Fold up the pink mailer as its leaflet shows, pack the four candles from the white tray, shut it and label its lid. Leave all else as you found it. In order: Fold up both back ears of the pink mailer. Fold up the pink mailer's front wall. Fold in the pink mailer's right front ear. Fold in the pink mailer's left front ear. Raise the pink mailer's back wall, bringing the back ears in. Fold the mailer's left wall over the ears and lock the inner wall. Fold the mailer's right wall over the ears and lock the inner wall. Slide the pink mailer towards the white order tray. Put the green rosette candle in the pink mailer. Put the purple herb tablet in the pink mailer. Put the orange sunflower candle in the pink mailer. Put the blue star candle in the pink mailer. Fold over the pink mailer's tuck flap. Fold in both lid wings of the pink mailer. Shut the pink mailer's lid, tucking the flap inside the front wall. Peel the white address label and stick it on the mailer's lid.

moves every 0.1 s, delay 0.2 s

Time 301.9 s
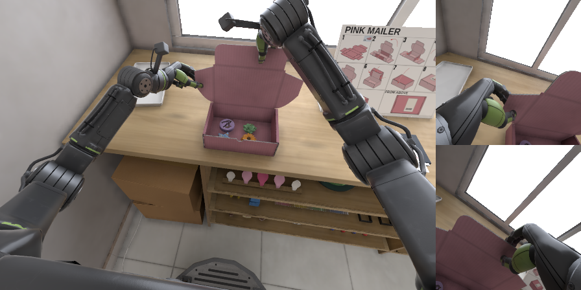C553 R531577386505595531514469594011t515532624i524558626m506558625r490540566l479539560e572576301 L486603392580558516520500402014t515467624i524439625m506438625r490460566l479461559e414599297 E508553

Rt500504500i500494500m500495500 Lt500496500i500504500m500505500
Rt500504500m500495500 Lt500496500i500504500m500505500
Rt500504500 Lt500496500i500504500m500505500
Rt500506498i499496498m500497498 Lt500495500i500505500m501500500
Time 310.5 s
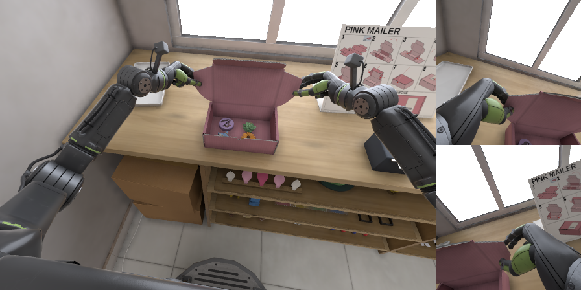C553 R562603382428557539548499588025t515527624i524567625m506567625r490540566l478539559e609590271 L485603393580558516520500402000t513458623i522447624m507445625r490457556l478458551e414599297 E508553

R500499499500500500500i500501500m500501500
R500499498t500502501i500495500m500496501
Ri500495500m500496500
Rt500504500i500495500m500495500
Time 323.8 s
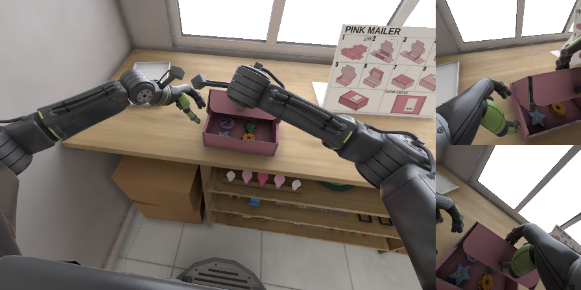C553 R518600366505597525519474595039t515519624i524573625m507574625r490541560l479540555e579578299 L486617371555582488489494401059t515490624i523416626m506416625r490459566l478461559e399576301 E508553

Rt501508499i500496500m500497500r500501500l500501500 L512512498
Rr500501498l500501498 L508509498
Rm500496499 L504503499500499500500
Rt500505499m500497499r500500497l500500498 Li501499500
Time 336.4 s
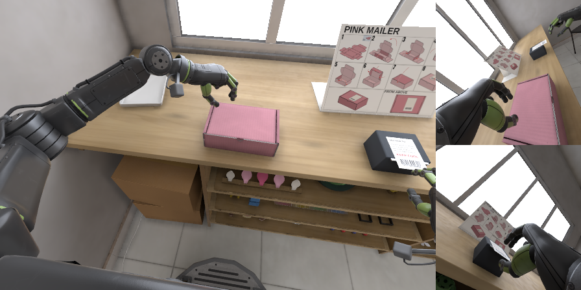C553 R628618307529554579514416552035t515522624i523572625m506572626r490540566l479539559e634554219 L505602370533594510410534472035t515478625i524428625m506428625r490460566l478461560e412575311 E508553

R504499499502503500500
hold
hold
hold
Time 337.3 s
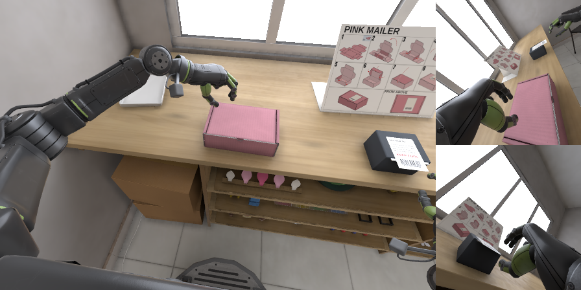C553 R634619307536547581519412543035t515522624i523572625m506572626r490540566l479539559e634556222 L505603370533594510410534472035t515478625i524428625m506428625r490460566l478461560e411575311 E508553

hold
Rt500501500m500499500 Lt500497500i500501500m500501500
R500501505t500504499i500499500m500498499 Lt500494500i500504500m500505500
R500504514t500508499i500497500m500496499r500500497l500500498 Lt500494500
R500505519t499500500i500499500m500499500r500500501l501500500 Lt500494500i500504500m500505500
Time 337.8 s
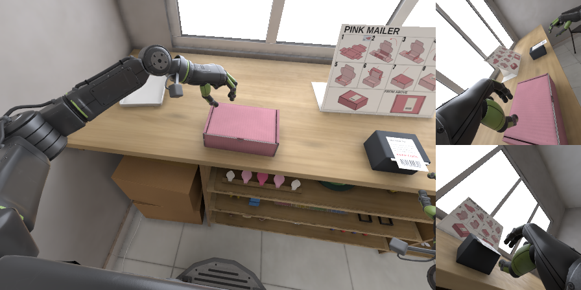C553 R634619307536547581519412543034t515523624i523572625m506571626r490540566l479539559e634557223 L505603370533594510410534472033t515477625i524429625m506429625r490460566l478461560e411576311 E508553

R501505519t500497500m500501500r500500501l500500501 Lt500495500i500504500m500505500
R501503517l500500501 Lt500495500i500504500m500505500
R501501516t500498500m500501500 Lt500495500i500504500m500505500
R501501515 Lt500495500i500504500m500505500
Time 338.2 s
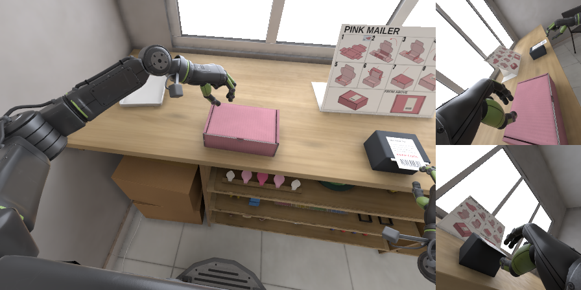C553 R635622315536547581519412543031t515524624i523570625m506570625r490540566l479539560e634560229 L505603370533594510410534472019t515469625i524434625m506436625r490460566l478461560e411576310 E508553

R501501514 Lt500495500i500505500m500505500
R501500510 Lt499495500i500505500m500505500
Lt499495500i500505500m500505500
R499498500 Lt500495500i500505500m500505500
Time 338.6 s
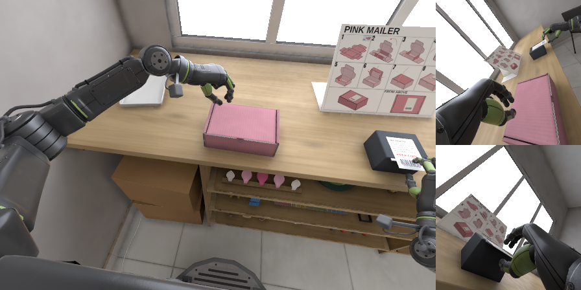C553 R636623322536547581519412543033t515523624i523571625m506570625r490540566l479539560e633562233 L505603370533594510410534472008t516463625i524440625m506442625r490460566l478461560e411575310 E508553

Rt500504500i500496500m500495500 Lt500496500i500505500m500505500
Li500505500m500504500
Ri500496500m500495500 Lt500498499i500501500m500501499
Rt500503500i500496500m500495500 Lt500493497i499503499m500503498r500500499l501500499
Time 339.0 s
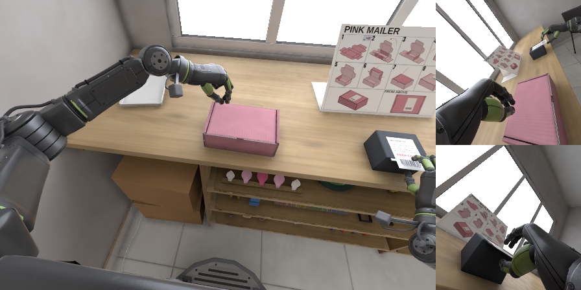C553 R636623322536547581519412543029t515525624i523569625m506568625r490540566l479539560e633562233 L505603370533594510410534472000t515458625i524446626m506448626r490460566l478461560e411575310 E508553

Ri500496500m500495500 Lt501488496i499504498m499505497r500500497l501500497
Rt500503500i500496500m500495500 Lt501492498i499503499m500504499
Rt500503500i500496500m500495500 Lt500496499i500501499m500503499r500500497l500500497
Rt500503500i500496500m500495500 Lr500500497l500500498
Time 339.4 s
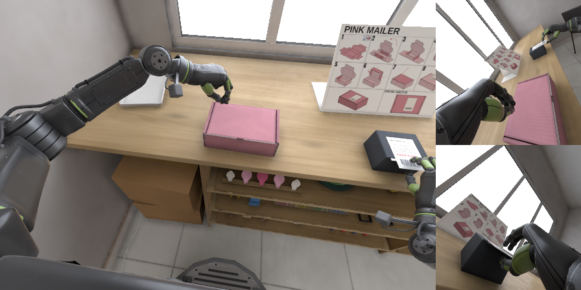C553 R636623322536547581519412543020t515528624i523564625m506562625r490540566l479539560e633562233 L505603370533594510410534472000t515456624i523447625m506448625r490460564l479460558e411575310 E508553

Rt500503500i500496500m500495500 Lr500499498l500499498
Rt500503500i500495500m500495500 Lr500499498
Rt500504500i500495500m500495500 Lr500499499
Rt500504500i500495500m500496500
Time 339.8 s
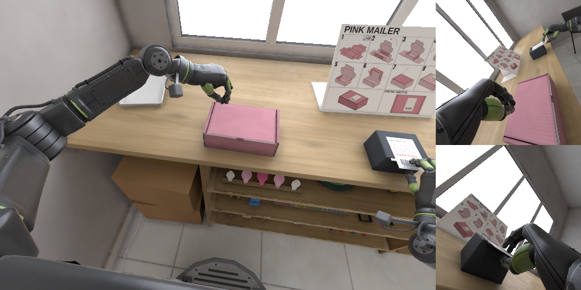C553 R636623322536547581519412543011t515532624i524559625m506555625r490540566l479539560e633562233 L505603370533594510410534472000t515456624i524447625m507448626r490460561l479460555e411575310 E508553

Rt500498500i500495500
Rt499500500i500499500
Rt500504499i499499499m500497498r500500499l500500499
Rt501507499i499499499m499496498r500500497l501500497
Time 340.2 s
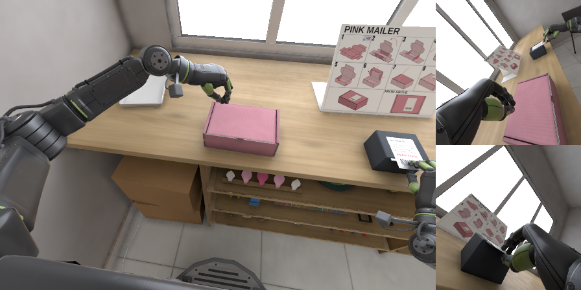C553 R636623322536547581519412543004t515534624i524553626m507552626r490540566l479539560e633562233 L505603370533594510410534472000t515456624i524447625m507448626r490459560l479459555e411575310 E508553

Rt501507498i500498499m499496498 Lm499502499
Rt501507498i500498499m499495498r500500497l501500497
Rt501508498i500497499m500494497r500500497
Rt501509498i499497499m500493497r500500497l500500498
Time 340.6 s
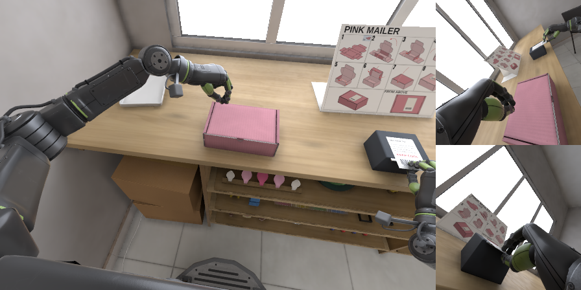C553 R636623322536547581519412543001t515536624i523552625m506552626r490540564l479539557e633562233 L505603370533594510410534472000t515456624i524447625m506448626r490459560l479459555e411575311 E508553

Rt501509497i499497499r500500497l500500498 Lm500503499
Rm499492496r500500497l500501498
Rl501501498
Rr500501498l500501498
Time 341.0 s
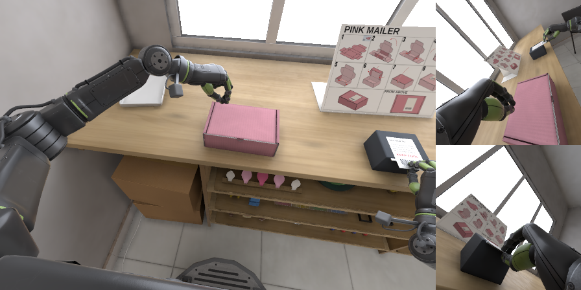C553 R636623322536547581519412543000t515537624i523551624m507552626r490540560l479539554e633562233 L505603370533594510410534472000t515456624i524447625m506448626r490459560l479459555e411576311 E508553

hold
R499499498r500501498l500501499
R498499492r499501499l500501499
R496499486
R495498480t500507498r500501499
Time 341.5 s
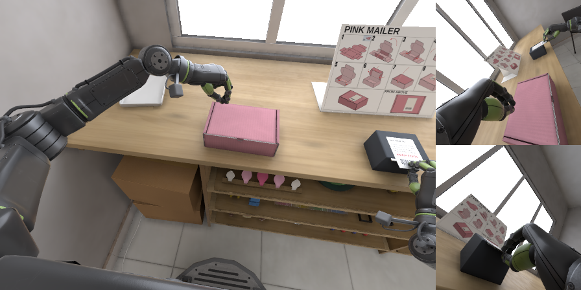C553 R636623322536546581519411542000t516538623i523551624m507552626r490541557l478541552e633562233 L505603370533594510410534472000t515456624i524447625m506448626r490459560l479459555e411575310 E508553

R495496477t501509497m499493496r500501499
R496495480t501508498m499494498r500502499
R497495482t501509497i499496499
R496493482
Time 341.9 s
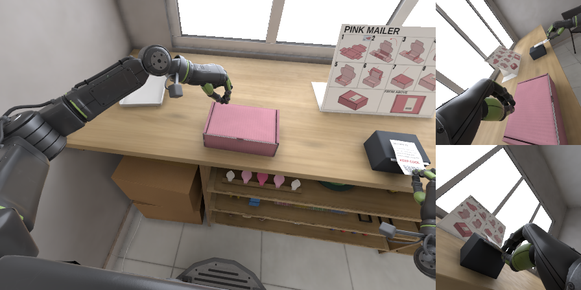C553 R634622314536547581519412543000t516538623i523552625m506549624r490542556l478541551e634560228 L505602370533594510410534472000t515456624i524447625m506448626r490459560l479459555e411575311 E508553

R496490481i499495498m500496498
R496488481
R496485483500500500500
R497480487
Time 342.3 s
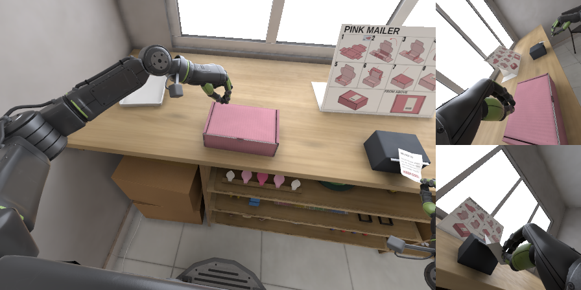C553 R633618306536547581519412543000t516539623i523551625m506549625r490543556l478542551e634556221 L505603370533594510410534472000t515456624i524447625m506448626r490459560l479459555e411576310 E508553

R497474491
R498468496500500500500
R498463500
R494463504
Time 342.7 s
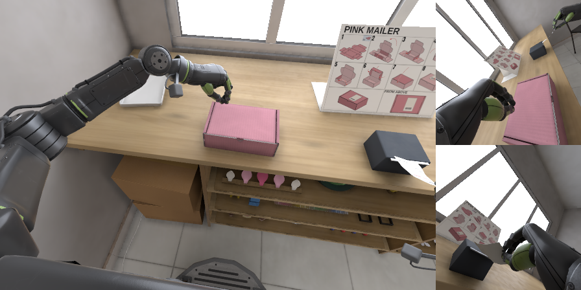C553 R632608302536547580519412543000t516539623i523551624m506549625r490543556l478542551e632548211 L505603370533594510410534472000t515456624i524447625m506448626r490459560l479459555e411576311 E508553

R487467507e494494482
R477477511
R467486515
R459492518
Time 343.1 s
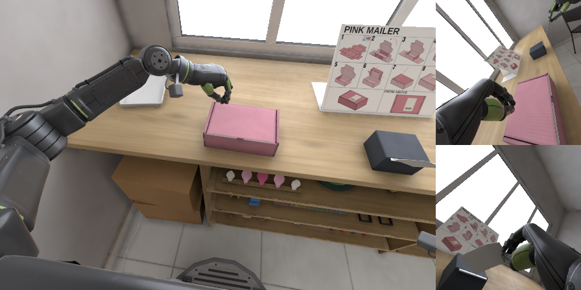C553 R627594305536548580519412543000t516539623i523551624m506549625r490543556l478542551e630545204 L505603370533594510410534472000t515456624i524447625m506448626r490459560l479459555e412576311 E508553

R456496519501501500500
R455498519
R454498519t500508498
R454498519
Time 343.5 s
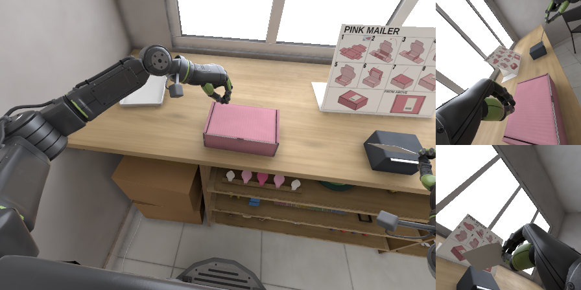C553 R608593314537547580520412543000t516539623i523551624m506549625r490543556l478542551e634553220 L505603370533594510410534472000t515456624i524447625m506448626r490459560l479459555e411576311 E508553

R454498519
R454498519e487525561
R454497519t499509497m499495498e481522562
R454496520e476523557
